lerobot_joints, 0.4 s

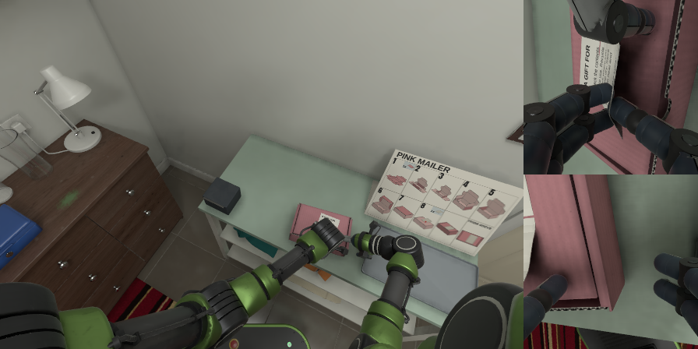R joints 37 -6 88 55 -87 68, 441 -333 66, 26 15 -95, -39 -89 -24, 69, tips 0 -44 145, 12 42 146, -12 42 147. L joints -54 19 65 -2 -80 31, 480 -231 106, 64 -28 -72, -66 28 -70, 0, tips 0 6 144, 12 -6 146, -12 -2 146. Torso joints 739. Base. Head 0 54. Camera 119 -17 987, 58 1 -82, 0 -100 -1
{"right_j1.pos": 36.7, "right_j2.pos": -6.1, "right_j3.pos": 87.5, "right_j4.pos": 54.9, "right_j5.pos": -87.0, "right_j6.pos": 68.2, "right_grip.pos": 55, "right_thumb_x.pos": 0.0, "right_thumb_y.pos": -44.1, "right_thumb_z.pos": 145.5, "right_index_x.pos": 11.5, "right_index_y.pos": 42.4, "right_index_z.pos": 146.5, "right_middle_x.pos": -11.5, "right_middle_y.pos": 42.4, "right_middle_z.pos": 146.5, "left_j1.pos": -53.7, "left_j2.pos": 19.2, "left_j3.pos": 65.1, "left_j4.pos": -2.0, "left_j5.pos": -79.8, "left_j6.pos": 30.6, "left_grip.pos": 0, "left_thumb_x.pos": 0.0, "left_thumb_y.pos": 6.3, "left_thumb_z.pos": 143.9, "left_index_x.pos": 11.5, "left_index_y.pos": -6.1, "left_index_z.pos": 146.0, "left_middle_x.pos": -11.5, "left_middle_y.pos": -1.9, "left_middle_z.pos": 145.6, "t1.pos": 738.5, "forward.pos": 0.0, "left.pos": 0.0, "turn_left.pos": 0.0, "pan.pos": 0.0, "tilt.pos": 54.3}

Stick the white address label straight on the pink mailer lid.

{"right_j1.pos": 36.5, "right_j2.pos": -6.1, "right_j3.pos": 87.5, "right_j4.pos": 54.5, "right_j5.pos": -86.7, "right_j6.pos": 68.3, "right_grip.pos": 54, "right_thumb_x.pos": 0.0, "right_thumb_y.pos": -42.2, "right_thumb_z.pos": 145.7, "right_index_x.pos": 11.5, "right_index_y.pos": 42.6, "right_index_z.pos": 146.5, "right_middle_x.pos": -11.5, "right_middle_y.pos": 42.6, "right_middle_z.pos": 146.5, "left_j1.pos": -53.4, "left_j2.pos": 19.4, "left_j3.pos": 65.7, "left_j4.pos": -2.1, "left_j5.pos": -80.6, "left_j6.pos": 30.3, "left_grip.pos": 0, "left_thumb_x.pos": 0.0, "left_thumb_y.pos": -3.7, "left_thumb_z.pos": 139.9, "left_index_x.pos": 11.5, "left_index_y.pos": 4.9, "left_index_z.pos": 140.9, "left_middle_x.pos": -11.5, "left_middle_y.pos": 3.2, "left_middle_z.pos": 143.5, "t1.pos": 738.4, "forward.pos": -0.1, "left.pos": 0.1, "turn_left.pos": 0.0, "pan.pos": -0.1, "tilt.pos": 54.4}
